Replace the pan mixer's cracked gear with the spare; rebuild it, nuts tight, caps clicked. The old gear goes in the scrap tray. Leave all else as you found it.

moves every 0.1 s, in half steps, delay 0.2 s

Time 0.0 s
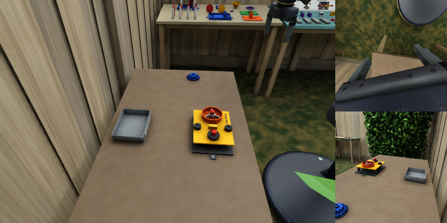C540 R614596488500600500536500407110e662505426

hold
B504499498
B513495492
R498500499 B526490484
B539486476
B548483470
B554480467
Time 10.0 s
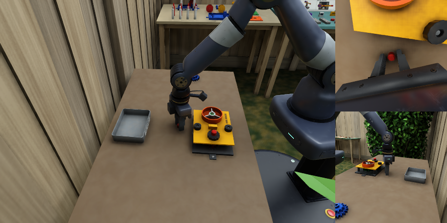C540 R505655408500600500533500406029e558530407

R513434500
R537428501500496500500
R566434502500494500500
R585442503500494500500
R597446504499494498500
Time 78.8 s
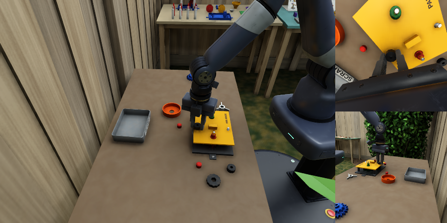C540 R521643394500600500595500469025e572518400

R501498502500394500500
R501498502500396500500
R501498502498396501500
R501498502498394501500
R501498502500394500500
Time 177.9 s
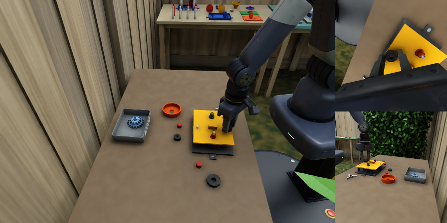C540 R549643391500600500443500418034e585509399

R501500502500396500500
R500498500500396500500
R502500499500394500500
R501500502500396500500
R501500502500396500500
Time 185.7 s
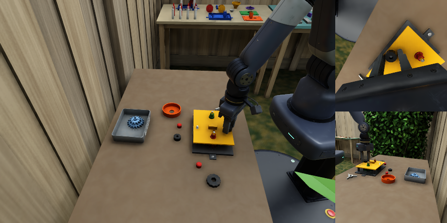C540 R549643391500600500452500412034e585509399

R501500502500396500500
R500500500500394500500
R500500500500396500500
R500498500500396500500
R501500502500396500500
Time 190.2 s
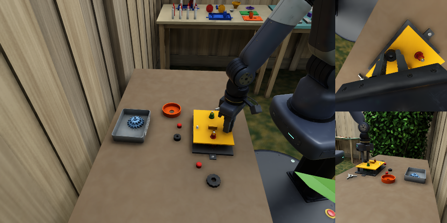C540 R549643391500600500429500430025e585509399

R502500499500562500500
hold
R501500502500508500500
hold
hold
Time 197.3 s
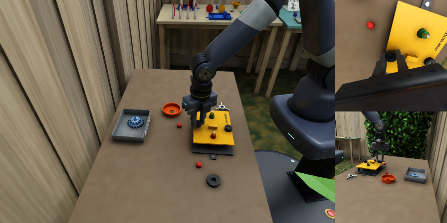C540 R521640394501600500589499545025e574516401

R500504500
R500508500
R502510499
R503508501
R503506501
R503502501500500500500
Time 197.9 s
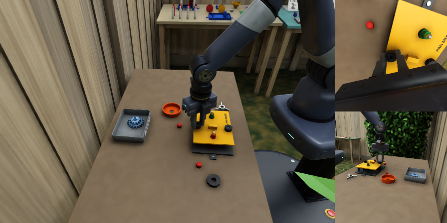C540 R521642394500600500590500545025e572517401

hold
hold
R503502501500544500500
R503502501500588500500
R503502501500606500500
R503502501500608500500
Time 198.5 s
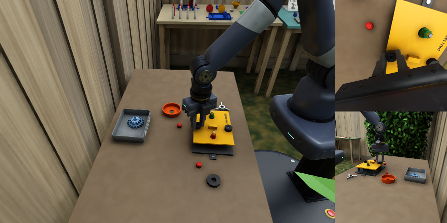C540 R521642394500600500594500534025e572517400

R503502501500608500500
R503502501500608500500
R503502501500608500500
R501502502500608500500
R501502502500610500500
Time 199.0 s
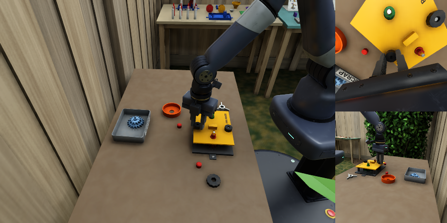C540 R521642394500600500574500432025e572517401

R501502502500608500500
R501502502500610500500
R501502502500610500500
R501502502502608499500
R501502502502608499500
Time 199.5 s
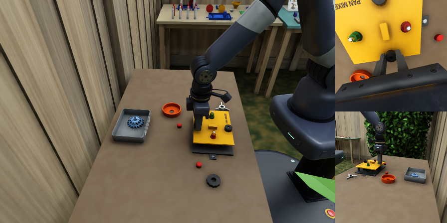C540 R521642394500600500482500402025e572517401

R501502502500608500500
R501502502500610500500
R501502502500608500500
R501502502500608500500
R501502502500608500500
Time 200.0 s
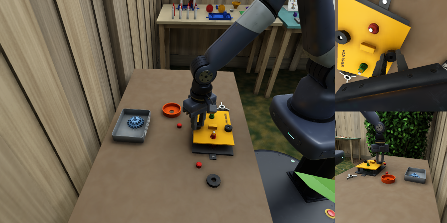C540 R521642394500600500412500453025e572517400

R503502501500610500500
R503502501500610500500
R503500501499608498500
R503500501499608498500
R503500501500600500500
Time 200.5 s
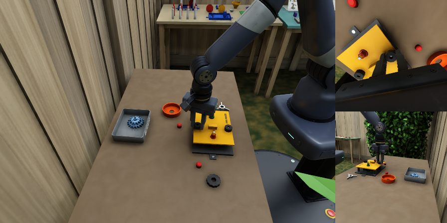C540 R521642394500600500413500549025e572517400

R503500501500562500500
R503500501499522498500
hold
hold
R503500501500500500510
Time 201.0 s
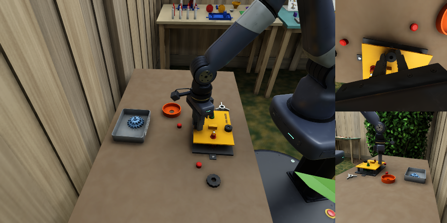C540 R521642394500600500463500593025e572517400

R503500501500500500509
hold
hold
R501500502500494500500
R501500502500458500500
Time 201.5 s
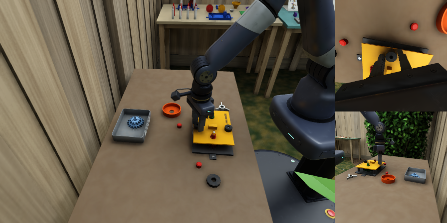C540 R521642394500600500463500593034e572517400

R501498502500418500500
R500498500500398500500
R500498500500396500500
R503500501499394498500
R503498501499394498500
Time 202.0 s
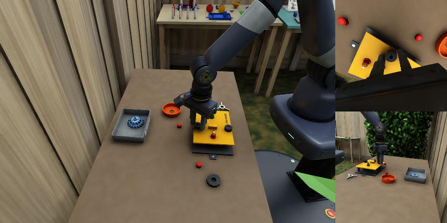C540 R521642394500600500422500563034e572517400

R501498502500396500500
R500498500498394501500
R500500500498396501500
R501500502500394500500
R503498501500394500500
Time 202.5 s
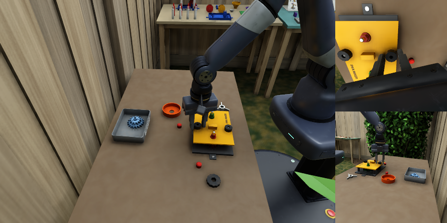C540 R521642394500600500404500471034e572517400

R503498501500394500500
R501498502500396500500
R500500500500396500500
R500500500500396500500
R503498501500396500500
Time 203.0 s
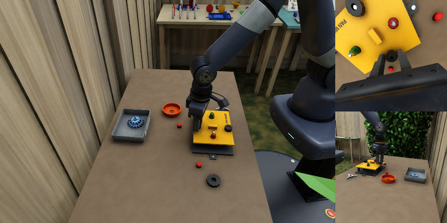C540 R521642394500600500481500402034e572517400

R501498502500394500500
R501498502500396500500
R501500502500394500500
R503498501500394500500
R502498499500394500500
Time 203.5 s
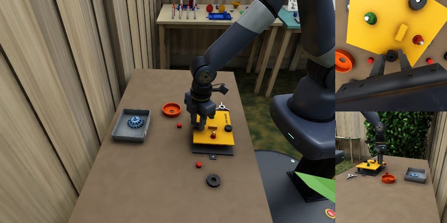C540 R521642394500600500564500423034e572517400

R500498500500396500500
R501500502500396500500
R501500502500396500500
R503500501500396500500
R502498499500396500500
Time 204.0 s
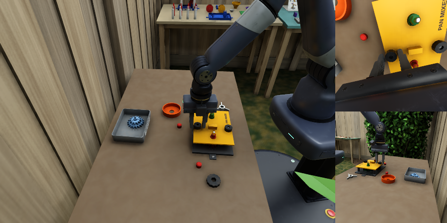C540 R521642394500600500598500520034e572517400

R500498500500394500500
R501498502500400500500
R501500502500438500500
hold
hold
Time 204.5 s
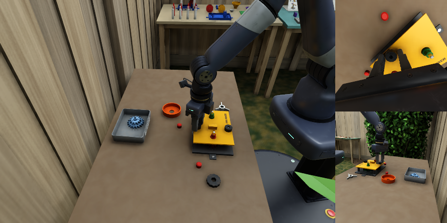C540 R521642394500600500548500588034e572517400

hold
R503498501498500501466
hold
hold
hold
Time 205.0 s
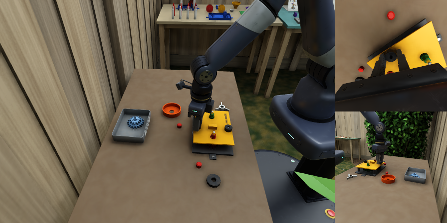C540 R521642394499600500539500592025e572517401

R501498502500524500500
R501498502500566500500
R501498502500594500500
R501498502500604500500
R501498502500604500500
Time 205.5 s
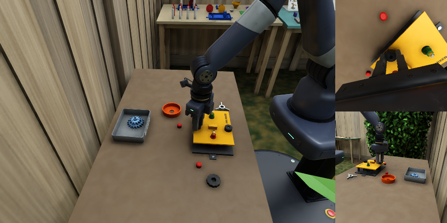C540 R521642394499600500573501568025e572517401

R501498502500604500500
R501498502500604500500
R501498502500606500500
R501498502500606500500
R502498504500604500500
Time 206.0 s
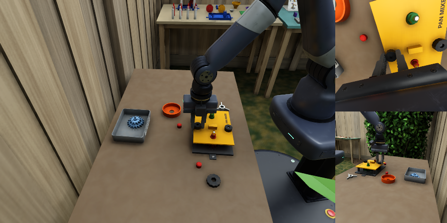C540 R521642394499600500599501487025e572517400

R504500503500606500500
R504500503500606500500
R504500503500606500500
R503500501500606500500
R503500501500604500500
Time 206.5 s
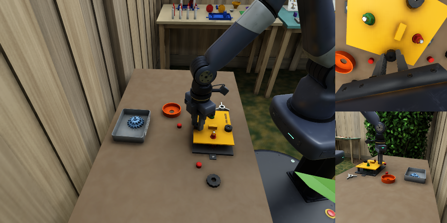C540 R521642394500600500544501410025e572517400

R503500501500604500500
R503500501500606500500
R503500501500606500500
R503498501500604500500
R503498501500606500500
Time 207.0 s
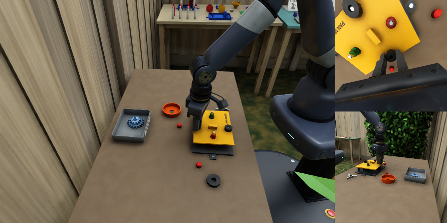C540 R521642394500600500442500419025e572517400

R503500501500606500500
R503500501500604500500
R503500501500606500500
R503500501500606500500
R503500501500604500500
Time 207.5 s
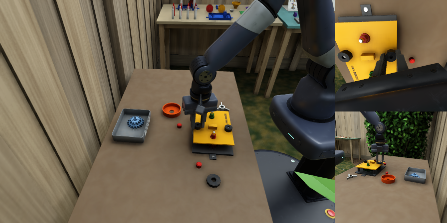C540 R521642394500600500400500504025e572517401

R503500501500604500500
R502500499500606500500
R502500499500606500500
R502500499500582500500
R501500502500540500500
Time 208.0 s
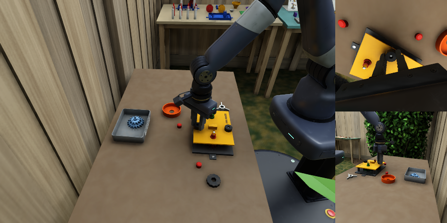C540 R521643394500600500447500585025e572517401

hold
hold
R501498502500500500510
R501498502500500500509
hold
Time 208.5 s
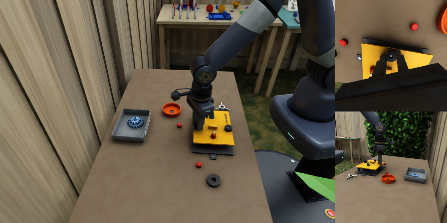C540 R521643394500600500463500593025e572517401

R502500499
R502500499500492500500
R500500500500456500500
R501498502500418500500
R501498502500400500500
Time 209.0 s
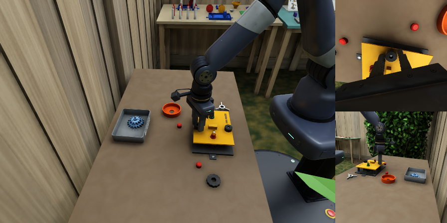C540 R521643394500600500457500590034e572517401

R501498502500396500500
R500500500500396500500
R502500499500396500500
R503498501500394500500
R501498502500394500500
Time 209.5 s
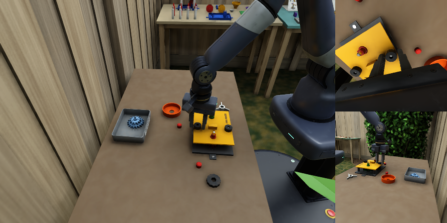C540 R521643394500600500402500519034e572517400

R501498502500396500500
R501500502500394500500
R503500501499394498500
R503500501499396498500
R500498500500396500500
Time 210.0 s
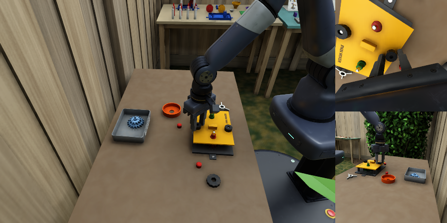C540 R521643394500600501430500429034e572517400

R500498500500394500500
R500498500500394500500
R501500502498396501500
R501500502500396500500
R503498501500396500500
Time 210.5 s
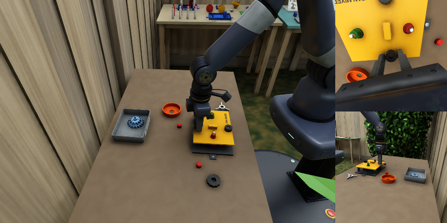C540 R521643394500600501521501402034e572517400

R502498499500396500500
R501498502500396500500
R501500502500396500500
R501500502500396500500
R502498499500396500500
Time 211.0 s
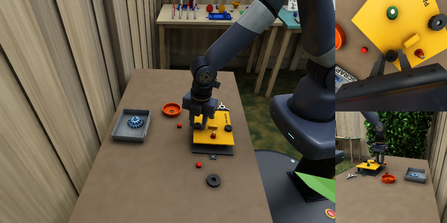C540 R521643394500600500596500472034e572517400

R500498500500394500500
R501498502500394500500
R501500502500396500500
R503500501500396500500
R502500499500402500500
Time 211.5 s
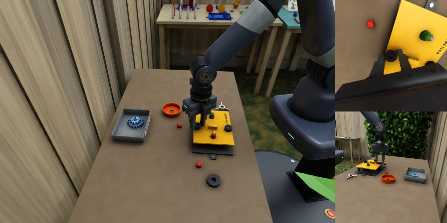C540 R521642394500600500577500564034e572517400

R500498500500440500500
R501498502500478500500
hold
hold
R500498500500502500466
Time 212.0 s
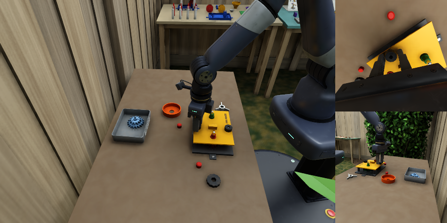C540 R521643394500600500539500592034e572517400

hold
hold
R503500501
R503500501498508501500
R503500501500544500500
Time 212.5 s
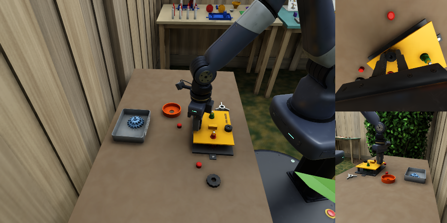C540 R521642394500600500540500592025e572517400

R503500501500582500500
R503500501500602500500
R503500501500604500500
R503500501500604500500
R503500501500606500500
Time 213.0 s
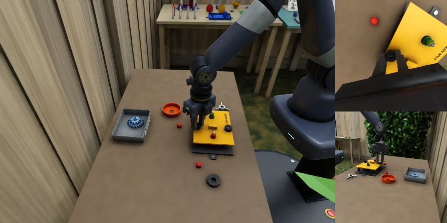C540 R521642394500600500585500553025e572517400

R503500501500606500500
R503500501500606500500
R503500501500606500500
R503500501500606500500
R503500501500604500500
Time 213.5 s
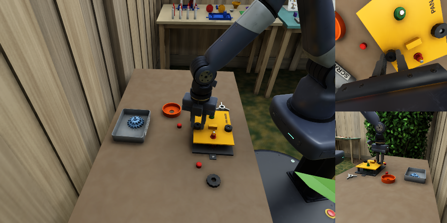C540 R521642394500600500591500458025e572517400

R503500501500606500500
R503500501500606500500
R503500501500606500500
R503500501502604499500
R503500501502604499500
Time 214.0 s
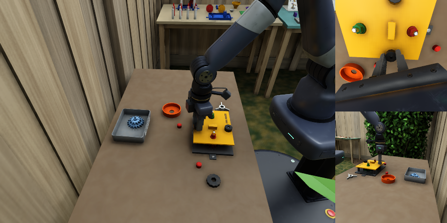C540 R521643394500600500516500401025e572517400

R503500501500604500500
R503500501500604500500
R503500501502606499500
R503500501502606499500
R503500501500606500500
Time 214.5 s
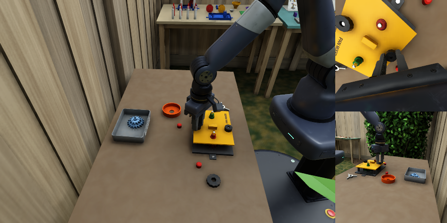C540 R521643394500600500427500431025e572517400

R503500501500606500500
R503500501500606500500
R503500501500604500500
R503500501500604500500
R503500501500604500500
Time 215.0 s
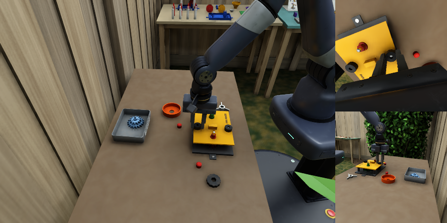C540 R521643394500600500403500523025e572517400

R503500501500606500500
R503500501500598500500
R503500501500562500500
hold
hold
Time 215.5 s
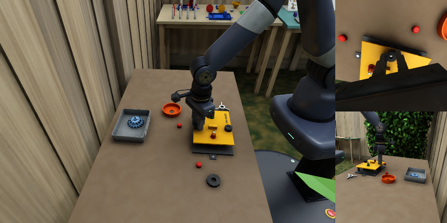C540 R521643394500600500462500592025e572517400

hold
R503500501500500500510
R503500501500500500509
hold
hold
R501498502500476500500
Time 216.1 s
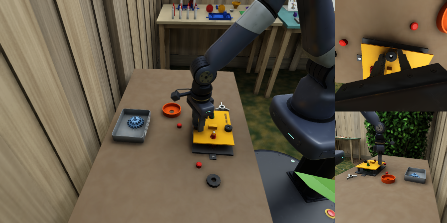C540 R521643394500600500464500593034e572517400

R501498502500434500500
R500500500500404500500
R500500500500396500500
R501498502500396500500
R501498502500396500500
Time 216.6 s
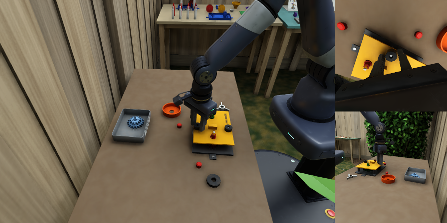C540 R521643394500600500429500570034e572517400

R501500502499396498500
R500500500499394498500
R500498500500394500500
R503498501500396500500
R503498501500394500500
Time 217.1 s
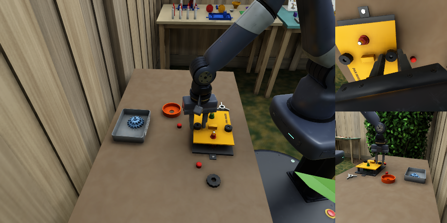C540 R521643394501600500402501480034e572518400

R501500502498394501500
R501500502500396500500
R501500502500396500500
R502498499500394500500
R503498501500394500500
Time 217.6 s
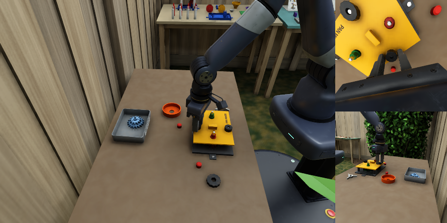C540 R521643394500600501471501404034e572517400

R500498500500394500500
R500500500500396500500
R501500502500396500500
R503498501500396500500
R501498502500396500500
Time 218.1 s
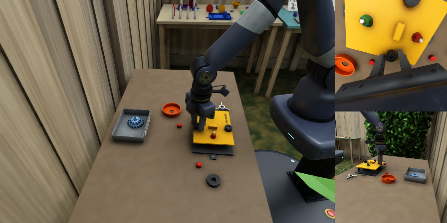C540 R521643394499600500564501423034e572517400

R500498500500394500500
R500500500500396500500
R503500501500396500500
R503500501500394500500
R501498502500394500500
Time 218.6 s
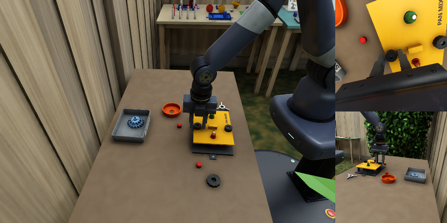C540 R521643394500600500600500510034e572517400

R500498500500396500500
R500498500500394500500
R503500501500418500500
R503500501500462500500
hold
